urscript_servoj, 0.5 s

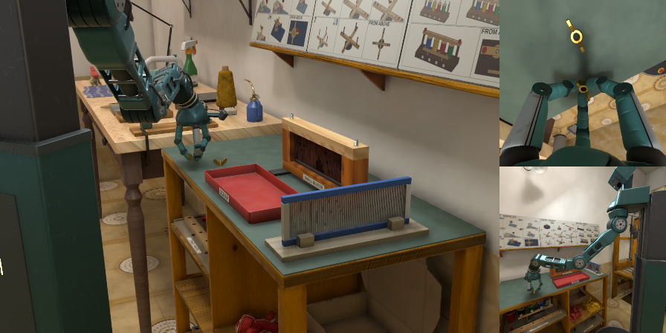R joints -22 40 61 -24 -70 -141, 620 177 29, -1 0 -100, -97 25 1, 13, tips 0 -14 151, 13 8 151, -13 8 151. Torso joints 616. Base. Camera -702 -752 481, 83 47 -29, 48 -87 -3
servoj([-0.3900, 0.7066, 1.0616, -0.4207, -1.2142, -2.4678])
rq_move(233)
set_thumb([0.000, -0.014, 0.151])
set_index([0.013, 0.008, 0.151])
set_middle([-0.013, 0.008, 0.151])
set_torso([0.616])
set_base([0.000, 0.000, 0.0000])

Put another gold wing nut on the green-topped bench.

servoj([-0.3884, 0.6986, 1.0231, -0.4299, -1.1646, -2.4439])
rq_move(229)
set_thumb([0.000, -0.015, 0.151])
set_index([0.014, 0.008, 0.151])
set_middle([-0.014, 0.009, 0.151])
set_base([0.000, 0.000, 0.0001])
